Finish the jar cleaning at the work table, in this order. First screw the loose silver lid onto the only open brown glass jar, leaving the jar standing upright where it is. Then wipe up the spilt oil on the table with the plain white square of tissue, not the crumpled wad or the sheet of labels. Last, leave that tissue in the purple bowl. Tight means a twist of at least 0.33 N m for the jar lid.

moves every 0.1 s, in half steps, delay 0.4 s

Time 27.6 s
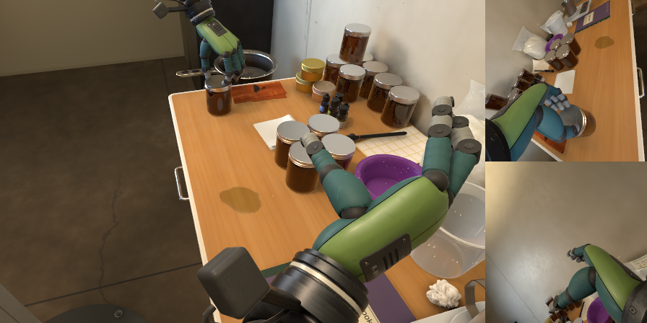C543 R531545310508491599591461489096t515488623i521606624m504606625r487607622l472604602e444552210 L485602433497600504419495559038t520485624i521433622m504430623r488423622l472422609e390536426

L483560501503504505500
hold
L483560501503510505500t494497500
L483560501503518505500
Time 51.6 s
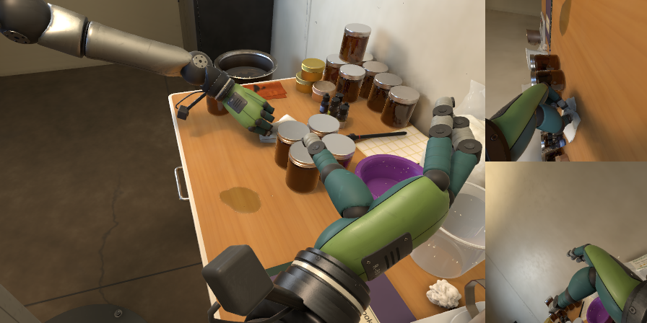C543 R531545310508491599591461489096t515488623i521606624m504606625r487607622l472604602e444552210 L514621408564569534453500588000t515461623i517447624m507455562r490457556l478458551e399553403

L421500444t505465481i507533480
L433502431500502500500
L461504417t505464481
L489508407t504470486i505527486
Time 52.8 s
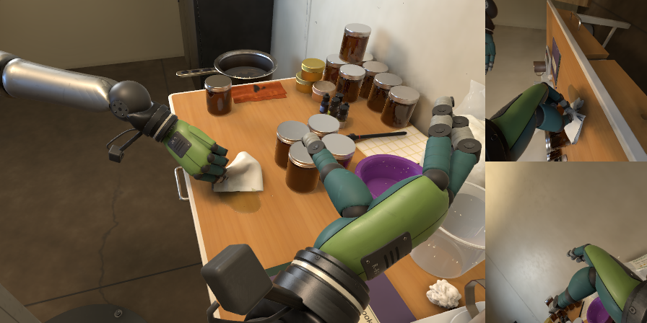C543 R531545310508491599591461489096t515488623i521606624m504606625r487607622l472604602e444552210 L490617363564569534453500588000t516461624i521447625m507455562r490457555l478458550e369568390

L495518488
Lt504482493i498517492
Lt505478491i499520490
Lt507474488i501523487
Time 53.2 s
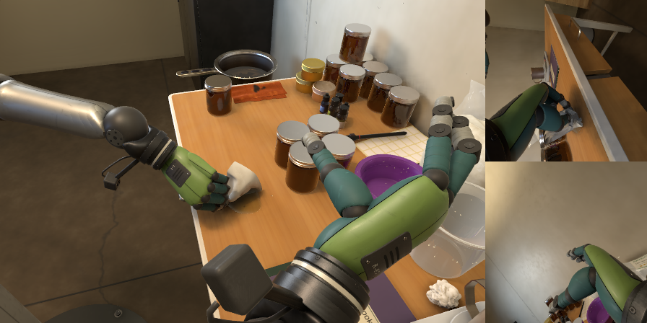C543 R531545311508491599591461489096t515488623i521606624m504606625r487607622l472604602e444552210 L491622351564569534453500588000t513459623i522448625m507455563r490457556l478458551e370572378

Lt508471486i503527484
hold
Lt510470485i506529483
Lt511466482i507532480
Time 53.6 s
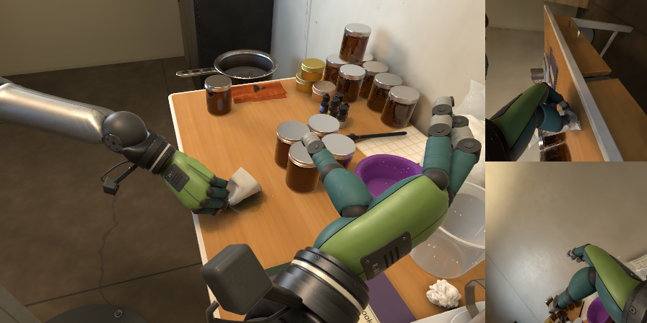C543 R531545311508491599591461489096t515488623i521606624m504606625r487607622l472604602e444552210 L490622350564569534453500588000t510459623i519448625m507455563r490457556l478458551e370572377

Lt511465481i507533479
hold
hold
hold
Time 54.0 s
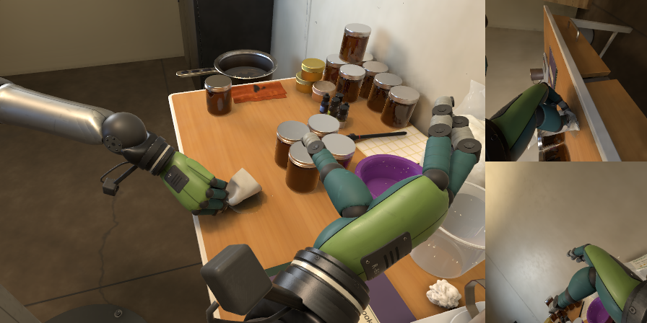C543 R531545310508491599591461489096t515488623i521606624m504606625r487607622l472604602e444552210 L490623350564569534453500588000t508459623i517448625m507455563r490457556l478458551e370572377

hold
hold
hold
hold
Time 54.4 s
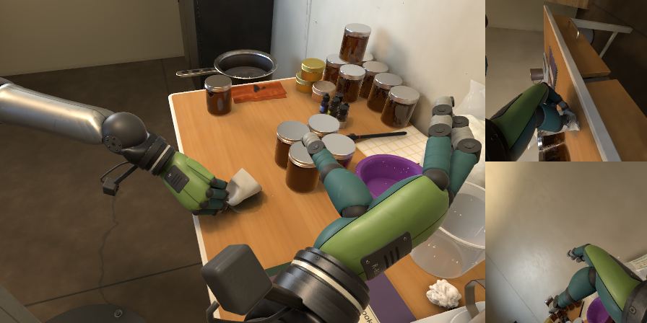C543 R531545310508491599591461489096t515488623i521606624m504606625r487607622l472604602e444552210 L490623350564569534453500588000t508458623i517448625m507455563r490457556l478458551e370572377

hold
hold
hold
hold
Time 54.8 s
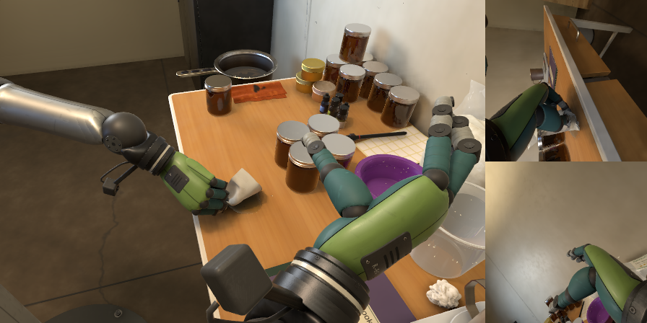C543 R531545310508491599591461489096t515488623i521606624m504606625r487607622l472604602e444552210 L490623350564569534453500588000t508458623i517448625m507455563r490457556l478458551e370572377

hold
hold
hold
hold
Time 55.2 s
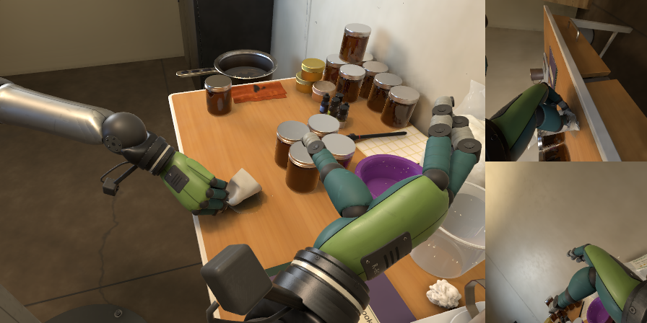C543 R531545310508491599591461489096t515488623i521606624m504606625r487607622l472604602e444552210 L490623350564569534453500588000t508458623i517448625m507455563r490457556l478458551e370572377

hold
hold
hold
L499500502t511469484i506530482m500500501r500501500l500500501
